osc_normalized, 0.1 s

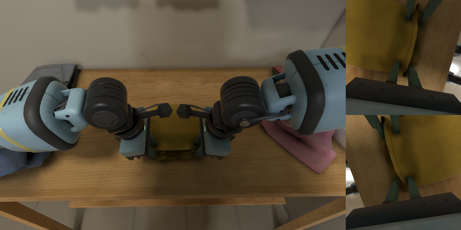R 482 -71 18, 18 24 -95, 98 -2 18, 23. L 481 55 19, 17 -30 -94, -99 -3 -16, 22. Base. Head 0 45. Camera 226 0 405, 71 0 -71, 0 -100 0

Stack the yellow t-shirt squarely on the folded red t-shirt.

[0.007, -0.005, 0.000, 0.000, 0.000, 0.000, 0.68, 0.008, 0.001, 0.000, 0.000, 0.000, 0.000, 0.70, 0.000, 0.000, 0.000, 0.000, 0.000]
